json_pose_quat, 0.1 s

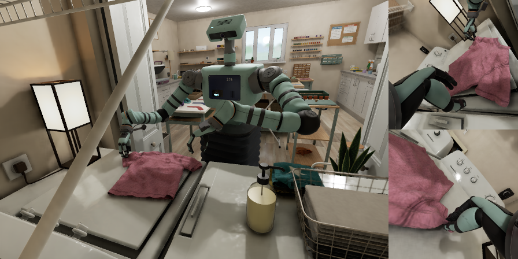R 546 -299 45, 16 7 -98, 88 44 17, 0, tips 12 30 106, 18 40 105, 5 40 107. L 444 61 118, 14 -11 -98, -76 63 -18, 35, tips 13 -16 104, 18 -63 105, 4 -64 105. Base. Camera 1015 464 470, -76 -55 -35, -57 82 -6
{"right": {"position": [0.546, -0.299, 0.045], "rotation": [0.047, 0.525, 0.847, 0.073], "gripper": 0.000, "thumb": [0.012, 0.030, 0.106], "index": [0.018, 0.040, 0.105], "middle": [0.005, 0.040, 0.107]}, "left": {"position": [0.444, 0.061, 0.118], "rotation": [0.040, -0.423, 0.902, -0.080], "gripper": 0.035, "thumb": [0.013, -0.016, 0.104], "index": [0.018, -0.063, 0.105], "middle": [0.004, -0.064, 0.105]}, "base": [0.000, 0.000, 0.000]}

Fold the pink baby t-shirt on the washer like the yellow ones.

{"right": {"position": [0.541, -0.292, 0.058], "rotation": [0.046, 0.525, 0.847, 0.074], "thumb": [0.015, 0.059, 0.093], "index": [0.015, 0.024, 0.097], "middle": [0.004, 0.030, 0.100]}, "left": {"middle": [0.003, -0.063, 0.106]}}
